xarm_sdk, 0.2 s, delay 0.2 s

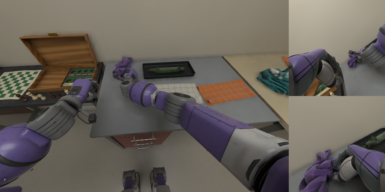R 703 76 818, 69 45 -57, 64 -74 18, 15, tips 15 32 125, 23 62 126, 6 62 125, -10 40 66. L 459 198 941, 53 0 -85, -85 7 -53, 17, tips 15 -31 124, 24 -62 125, 6 -63 125, -10 -40 66. Base. Head -5 55. Camera 161 -6 1296, 57 -5 -82, -9 -100 0
right.set_servo_cartesian([702.7, 76.1, 817.6, 162.1, -53.3, 55.4])
right.set_gripper_position(132)
right.move_thumb(15.0, 32.0, 124.7)
right.move_index(23.4, 61.5, 125.7)
right.move_middle(5.9, 62.3, 125.2)
right.move_ring(-9.8, 39.8, 66.0)
left.set_servo_cartesian([458.6, 198.1, 940.9, -148.2, 2.1, -93.2])
left.set_gripper_position(146)
left.move_thumb(15.0, -31.0, 124.0)
left.move_index(23.9, -62.1, 125.0)
left.move_middle(6.0, -62.9, 124.8)
left.move_ring(-9.8, -40.4, 65.6)
base.move(0.0, 0.0, 0.0)
head.move(-4.9, 54.9)

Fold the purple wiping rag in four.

right.set_servo_cartesian([702.6, 75.7, 818.4, 162.1, -53.2, 55.6])
right.set_gripper_position(32)
right.move_thumb(15.0, 38.0, 124.7)
right.move_index(23.4, 55.5, 125.7)
right.move_middle(5.9, 57.3, 125.2)
right.move_ring(-9.8, 39.8, 66.1)
left.set_servo_cartesian([458.6, 198.2, 940.8, -148.2, 2.1, -93.2])
left.set_gripper_position(150)
left.move_thumb(15.4, -30.2, 124.2)
left.move_index(23.9, -62.0, 125.0)
left.move_ring(-9.8, -40.6, 65.2)
base.move(0.0, -0.2, 0.0)
